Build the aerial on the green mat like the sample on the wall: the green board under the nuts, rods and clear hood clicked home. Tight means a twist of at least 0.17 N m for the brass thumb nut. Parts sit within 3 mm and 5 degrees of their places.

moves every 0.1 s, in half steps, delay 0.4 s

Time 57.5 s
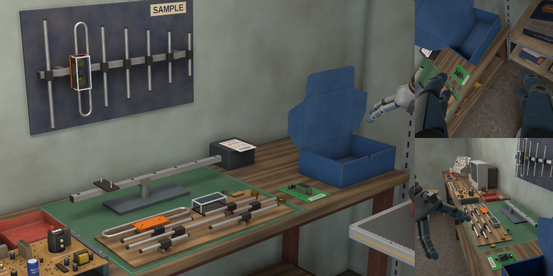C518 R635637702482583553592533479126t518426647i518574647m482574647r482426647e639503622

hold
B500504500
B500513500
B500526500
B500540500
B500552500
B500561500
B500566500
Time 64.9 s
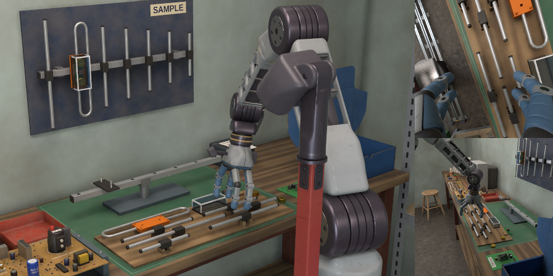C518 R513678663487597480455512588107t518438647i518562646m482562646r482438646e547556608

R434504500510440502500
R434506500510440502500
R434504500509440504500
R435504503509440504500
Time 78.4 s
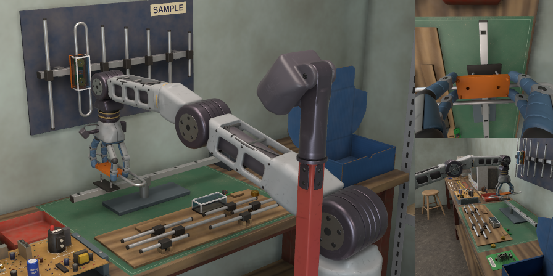C518 R426668694494600507437491577090t518446647i518551647m482552647r482446647e497615623

R499528502498500499500i500468497m500468497r500534498
R500524500
R500518500
hold
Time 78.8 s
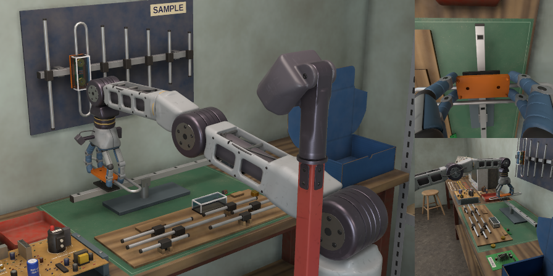C518 R425672694494600507437491577090t518446647i518551647m482552647r482446647e496618623

Ri500467497m500467497r500535497
R500500500
hold
Rt500511501i500483500m500483500r500518501
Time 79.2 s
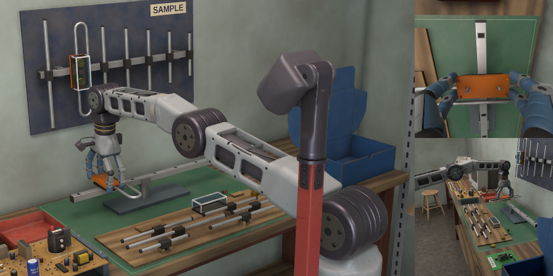C518 R425676694494600506437491577090t518446647i518551647m482552647r482446647e496618623

Rt500499500i500500501m500500501r500500501
Ri500501500m500501500r500499500
hold
Rt500499500i500500499m500500499r500500499
Ri500501500m500501500r500499500
Rt500495500i500505500m500505500r500496500
Rt500494500i500509500m500509500r500492500
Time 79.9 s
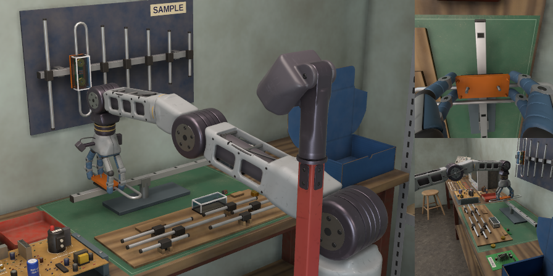C518 R425676694494600506437491577094t518444647i518553647m482554647r482443647e496618624

Rt500494500i500509500m500509500r500492500
Rr500495500
Rm500502500r500499500
Rr500502500
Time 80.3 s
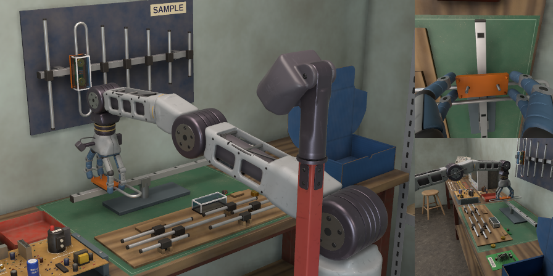C518 R425676694494600506437491577098t518442647i518555647m482556647r482442647e496618624

hold
Rr500501500
hold
hold
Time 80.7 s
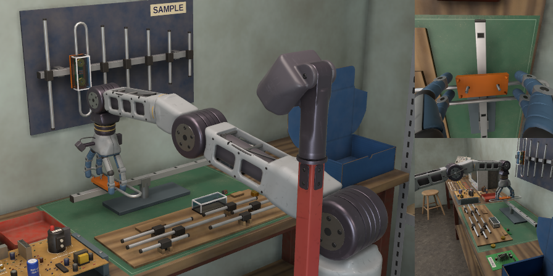C518 R425676694494600506437491577113t518435647i518564647m482564647r482435647e496618624

R503476497t500504500i500497500m500497500r500503500
R508452495500504500500t500507500i500493500m500493500r500507500
R523442502501518503500t500510500i500490500m500490500r500510500
R536460512500534506500t500509500i500489500m500489500r500511500
R552472522501548509500t500507500i500489500m500489500r500511500
R555486523502556511500t500505500i500489500m500489500r500511500
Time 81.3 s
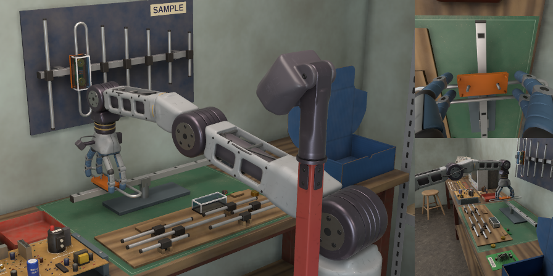C518 R425673693494600506437491578109t518438647i518562647m482562647r482438647e496618623

R559494525503560510500t500505500i500489500m500489500r500511500
R560498523505560510500t500506500i500489500m500489500r500511500
R561504526505560508500t500508500i500488500m500489500r500511500
R562504524507560509500t500509500i500488500m500488500r500512500
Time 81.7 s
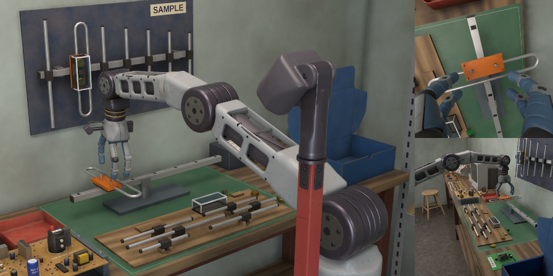C518 R433666696491599509459489591085t518449647i518549647m482549647r482451647e502602622

R559508525508560507500t500508500i500488500m500488500r500512500
R559506525510560506500t500509500i500488500m500488500r500512500
R557510524510560506500t500510500i500495500m500495500r500505500
R557510524511560504500t500511500i500495500m500495500r500505500
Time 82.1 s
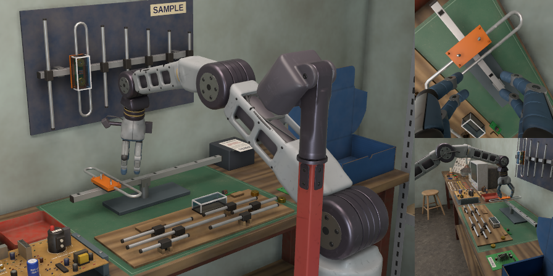C518 R447666702490598517507484598059t518458647i518534647m482534647r482466647e513586620

R559512525509560504500t500511500i500497500m500496500
R557512524510560502500t500503499i500495499m500495499r500505499
R560512523512562502500t500511496i500482494m500482494r500518494
R557514524513562501500t500503500i500499500m500499500r500501500
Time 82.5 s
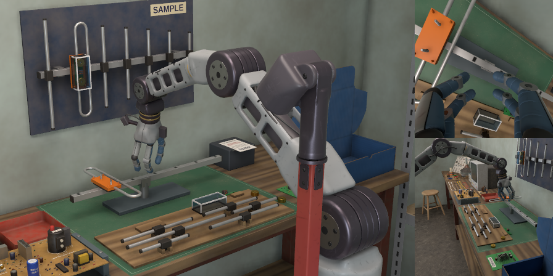C518 R457667706493596526542479588040t518469647i518524647m482525647r482476647e517580619

R559514525511562498500t500507499i500493498m500492498r500508498
R557518524510560495500t500498502i500508503m500508503r500492503
R557516524512560496500
R556518526512560496500
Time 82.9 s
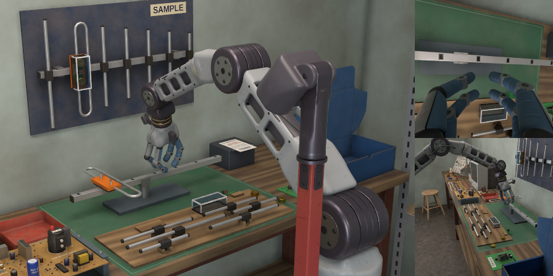C518 R471670712506594534578474557016t518481645i518513644m482513644r482487644e520578619

R556518526511560494500
R559520525509562493500
R559520525507562492500i500501500m500501500r500499500
R559522525508560490500
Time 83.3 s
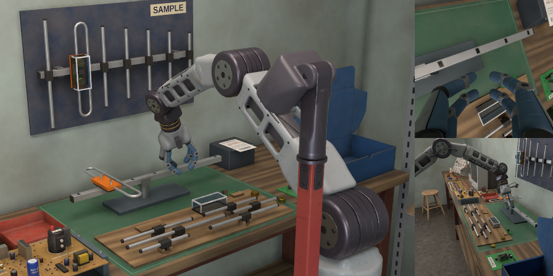C518 R483673717523591535594470518024t518479647i518520647m482519647r482481647e520583623

R556524526506560490500
R559526525506560490500
R559530525504558489500
R558530522504556489500
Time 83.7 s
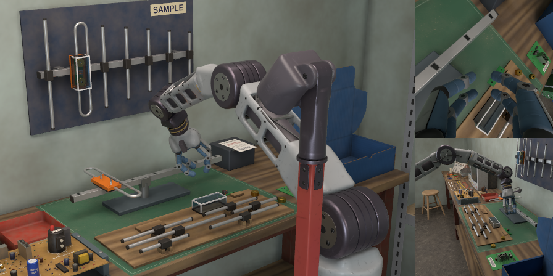C518 R496677722541587526591465476026t518479647i518521647m482521647r482479647e519593630

R550534515504546491500
R538530506500532494500
R519520501500516496500
hold
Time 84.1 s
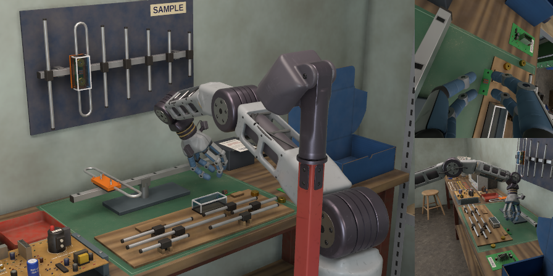C518 R506682726553584512574461445026t518479647i518521647m482521647r482479647e519607637

R500500500
hold
hold
hold
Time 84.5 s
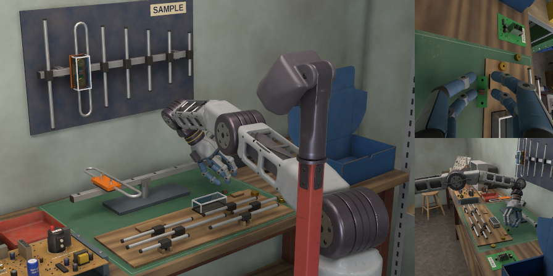C518 R513687727558582501560459431026t518479647i518521647m482521647r482479647e521624643

hold
R498500499 B500499500
R495500496 B500497500
R492500493 B500495500
R488500491 B500492500
R485500488 B500490500
R482500485 B500488500
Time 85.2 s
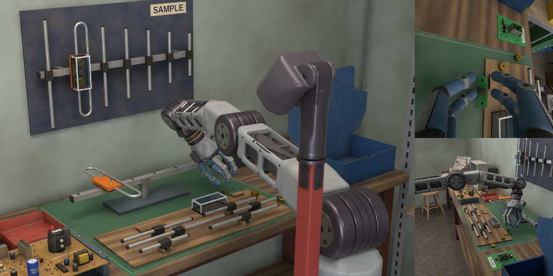C518 R513687727558582502560459431026t518479647i518521647m482521647r482479647e521625643

R479500483 B500487500
R479500483 B500486500
R477500481 B500485500
R476498480 B500484500
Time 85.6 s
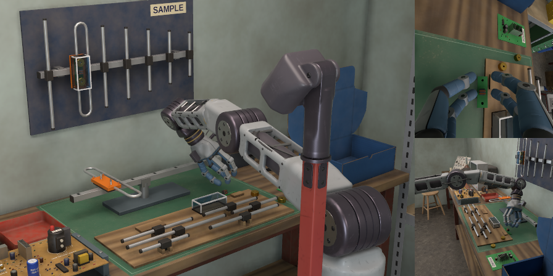C518 R513687727558582502560459431026t518479647i518521647m482521647r482479647e522623644

R474502479 B500483500
R474500479 B500483500
R474500479 B500483500
R474500479 B500483500
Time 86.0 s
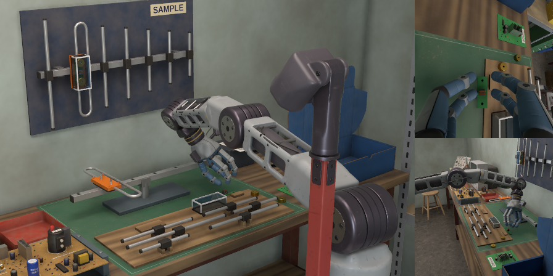C518 R513687727558582502560459431026t518479647i518521647m482521647r482479647e524620646

R476500480 B500484500
R479500481 B500485500
R480500484 B500486500
R482500487 B500487500
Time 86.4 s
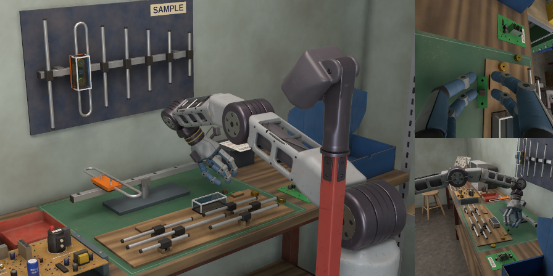C518 R513687727558582502560459431026t518479647i518521647m482521647r482479647e527618648

R483500487 B500489500
R487500489 B500492500
R490500492 B500494500
R493500495 B500496500
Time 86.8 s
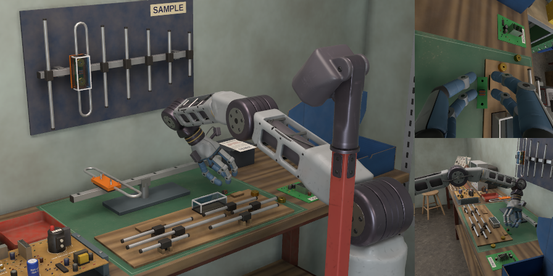C518 R514687727558582502560459431026t518479647i518521647m482521647r482479647e530617650

R497500497
hold
hold
hold
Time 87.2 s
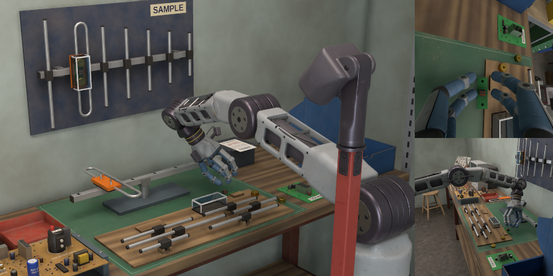C518 R514687727558582502560459431026t518479647i518521647m482521647r482479647e530616651

R499514497491500507500
R500528496484500513500
R505538493487500512500
R508534490
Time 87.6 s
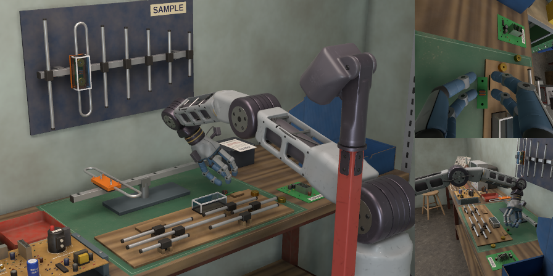C518 R513687727558582502560459431026t518479647i518521647m482521647r482479647e531616651

R505522493
hold
hold
Rt500502500i500498500m500498500r500502500
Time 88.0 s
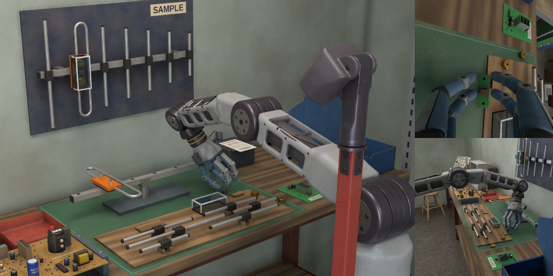C518 R514692726552585495563458435026t518479647i518521647m482521647r482479647e532617653

Rt500505500i500495500m500495500r500505500
Rt500505500i500495500m500495500r500505500
Rt500505500i500495500m500495500r500505500
hold
Rt500504499i500493498m500493498r500507498
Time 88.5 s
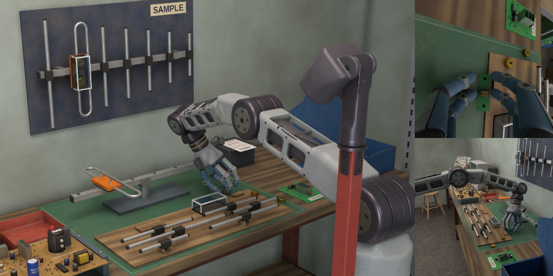C518 R514694726552585495563458435025t518480647i518521647m482521647r482480647e533617653

Rt500501500i500498500m500498500r500502500
Rt500502499i500497499m500496499r500504499
R500498500t500506497i500491496m500488495r500511495
R499484502t500511495i500484493m500481492r500519492
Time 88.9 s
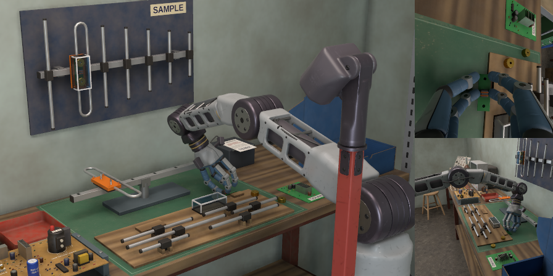C518 R514694726552585495563458435013t518486647i518515647m482515647r482485647e533617653

R496468505t500511495i500485492m500479490r500521490
R495460507t500505498i500493497m500483493r500517493
R495464507t500498502i500504502m500493498r500507498
R497478503t500496502i500505502m500494498r500506498
